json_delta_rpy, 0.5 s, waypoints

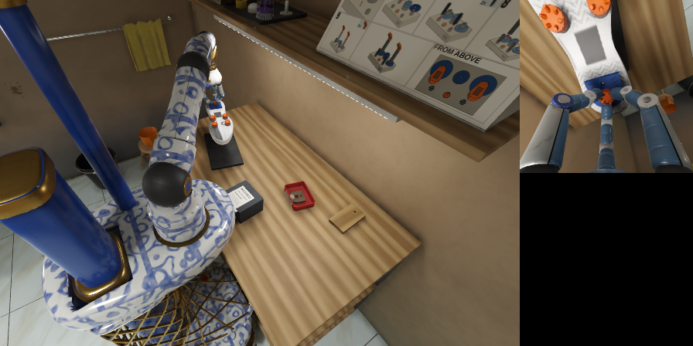R 411 522 217, 1 0 -100, -45 89 -1, 16, tips 0 -15 146, 14 7 146, -14 9 145. Base. Camera 30 -457 807, 38 58 -72, 85 -53 1

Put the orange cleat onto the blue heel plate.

{"arm": {"position": {"x": 0.8, "y": 0.9, "z": -0.4}, "rotation": {"roll": 0.8, "pitch": 0.5, "yaw": -67.0}, "grip": 0.01, "thumb": {"thumb_x": 0.0, "thumb_y": 15.1, "thumb_z": -8.3}, "index": {"index_x": -22.2, "index_y": -10.7, "index_z": -14.3}, "middle": {"middle_x": 20.1, "middle_y": -13.9, "middle_z": -13.0}}}
